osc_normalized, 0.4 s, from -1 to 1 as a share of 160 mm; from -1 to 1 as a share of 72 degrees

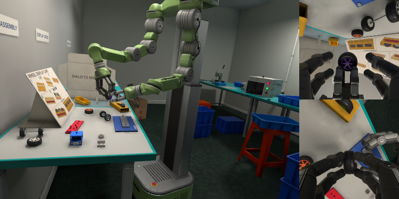R 505 64 934, -24 29 -93, -59 71 38, 14, tips 19 -15 145, 18 15 145, -18 16 145, -18 -15 146. L 475 107 922, 58 -73 -36, 78 63 -1, 60, tips 18 38 147, 18 -38 147, -18 -38 147, -18 38 147. Base. Camera 828 1107 1159, -49 -84 -22, -87 49 9

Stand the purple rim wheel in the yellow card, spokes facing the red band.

[0.013, -0.016, 0.008, 0.000, 0.000, 0.000, 1.00, 0.000, 0.000, 0.000, 0.000, 0.000, 0.000, 0.000, 0.000, 0.000, 0.000, 0.000, 0.000, -0.040, 0.315, 0.135, 0.000, 0.000, 0.000, 0.05, 0.000, 0.000, 0.000, 0.000, 0.000, 0.000, 0.000, 0.000, 0.000, 0.000, 0.000, 0.000, 0.000, 0.000, 0.000]
